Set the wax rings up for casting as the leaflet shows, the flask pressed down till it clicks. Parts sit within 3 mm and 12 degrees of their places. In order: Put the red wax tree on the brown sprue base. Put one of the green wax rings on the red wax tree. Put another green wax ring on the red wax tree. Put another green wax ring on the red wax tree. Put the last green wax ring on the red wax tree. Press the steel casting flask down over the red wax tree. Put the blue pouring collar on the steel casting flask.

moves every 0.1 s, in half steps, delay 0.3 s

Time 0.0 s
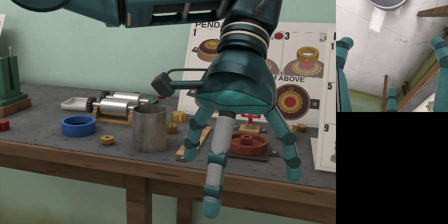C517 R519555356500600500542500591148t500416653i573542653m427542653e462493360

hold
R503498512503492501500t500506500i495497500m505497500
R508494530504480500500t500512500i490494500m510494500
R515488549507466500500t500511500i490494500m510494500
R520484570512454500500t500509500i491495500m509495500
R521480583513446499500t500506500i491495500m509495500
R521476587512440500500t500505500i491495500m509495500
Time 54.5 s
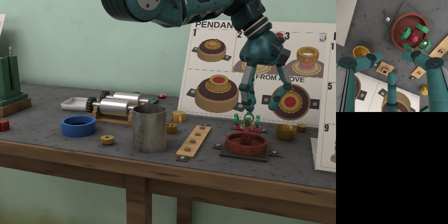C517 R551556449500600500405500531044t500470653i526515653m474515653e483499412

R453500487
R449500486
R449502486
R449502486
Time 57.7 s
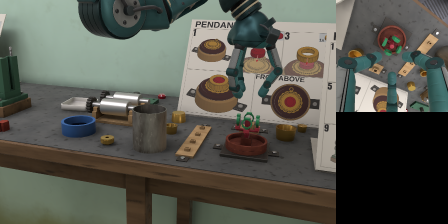C517 R542546439500600500405500531044t500470653i526515653m474515653e475505405

R454500502500492500500t500492500i507504500m493504500
R429502502500488500500t500487500i512507500m489507500
R412502504500486500500t500484500i515508500m486508500
R403502503500484500500t500483500i516509500m484509500
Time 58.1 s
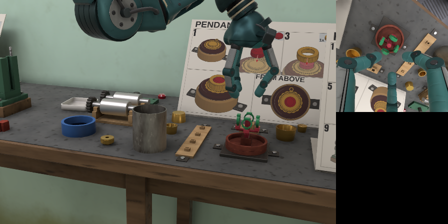C517 R538546439500600500404500529046t500468653i527516653m473516653e474506404

R402502504500484503500
R402504504500484503500
R402504504501484502500
R404502504501484502500
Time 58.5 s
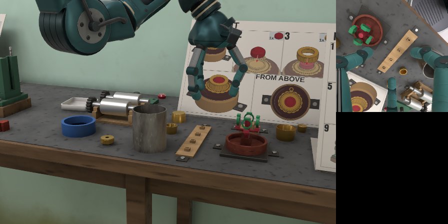C517 R519546440501600500402501518084t500449653i543525653m457525653e461511398

R412502504498486501500
R432502502498490501500
R453502503500492503500
R477502501
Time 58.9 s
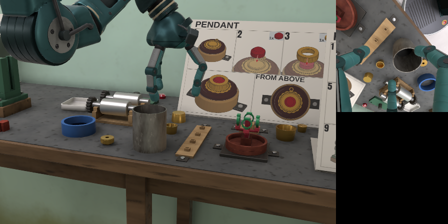C517 R498547440501600500400501506093t500446653i547527653m453527653e450514389

hold
R500500500
hold
R500502500
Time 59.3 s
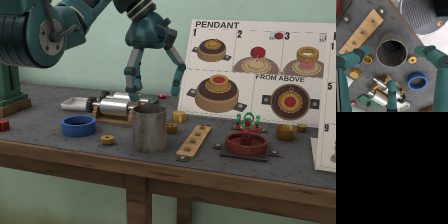C517 R489547440500600500400500501093t500446653i547527653m453527653e447514384

R500518503
R500536503
R500548500
R500550500
R500544500
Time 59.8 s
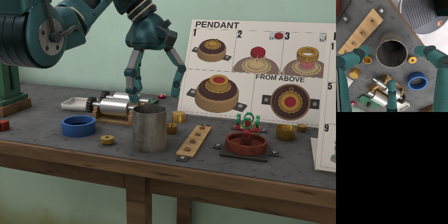C517 R489549441500600500400500501093t500446653i547527653m453527653e447514384

R500534500
R500518500
hold
hold
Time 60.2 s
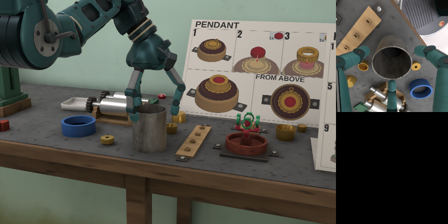C517 R489559441500600500400500501093t500446653i547527653m453527653e446514382

Rt500502500i498499500m502499500
Rt500504500i496498500m504498500
hold
Rt500505500i496498500m504498500
Rt500505500i496498500m504498500
Rt500505500i496498500m504498500
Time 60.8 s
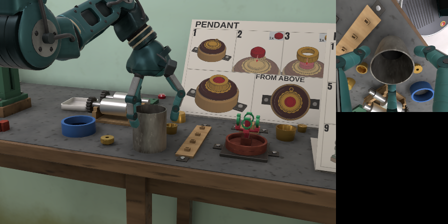C517 R489562441500600500400500501090t500447653i546527653m454527653e445514381

Rt500505500i496497500m504497500
Rt500505500i496497500m504497500
Rt500502500i496497500m504497500
Rt500500499i499500500m505497500
